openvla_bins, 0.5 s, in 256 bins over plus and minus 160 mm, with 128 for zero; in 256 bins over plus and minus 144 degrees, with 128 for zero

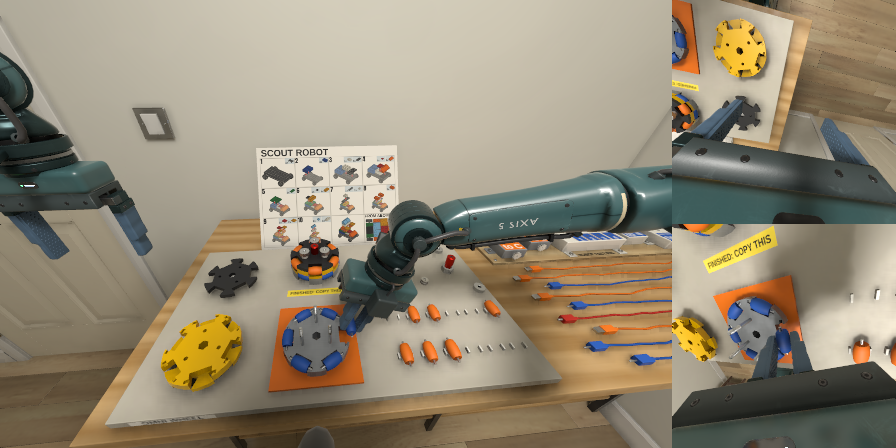R 29 173 396, -36 81 47, 93 26 25, 19. L -347 34 329, 0 85 53, -100 4 -6, 110. Base. Head -4 32. Camera 426, 0 -85 -53

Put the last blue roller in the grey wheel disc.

124 134 131 128 128 128 24 128 128 128 128 128 128 255 128 128 128 128 128
